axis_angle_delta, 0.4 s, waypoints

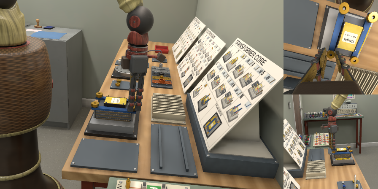R 431 -414 102, 0 0 -100, 13 99 0, 27. Base. Camera 113 -1156 498, 39 83 -41, 92 -39 9

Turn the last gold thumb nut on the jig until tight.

position: -0.2 0.1 0.2; rotation: 0.01 0.06 1.00 3.3; gripper: 3.9
base: 0.0 0.0 0.0
